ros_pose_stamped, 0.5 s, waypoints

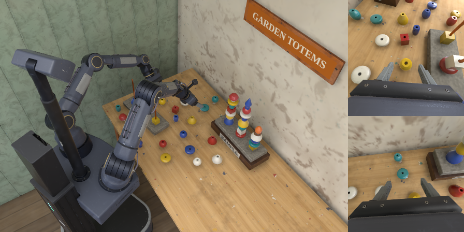R 675 -176 122, 59 -24 -77, -37 -93 1, 80. L 628 61 63, -8 -63 -77, -99 13 0, 68. Base. Camera -353 -837 1428, 50 40 -76, 62 -78 0
right_pose: {position: {x: 0.6754, y: -0.1759, z: 0.1216}, orientation: {x: 0.924, y: -0.176, z: 0.333, w: 0.067}}
right_gripper: {position: 0.0802}
left_pose: {position: {x: 0.6278, y: 0.0612, z: 0.0626}, orientation: {x: 0.620, y: -0.708, z: 0.223, w: 0.254}}
left_gripper: {position: 0.0680}
base: {forward: 0.0000, left: 0.0000, turn_left: 0.000}

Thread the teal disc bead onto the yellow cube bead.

right_pose: {position: {x: 0.7357, y: -0.1826, z: 0.0487}, orientation: {x: 0.929, y: -0.162, z: 0.327, w: 0.058}}
left_pose: {position: {x: 0.6277, y: 0.0611, z: 0.0626}, orientation: {x: 0.620, y: -0.708, z: 0.223, w: 0.255}}
base: {forward: 0.0000, left: 0.0000, turn_left: 0.001}
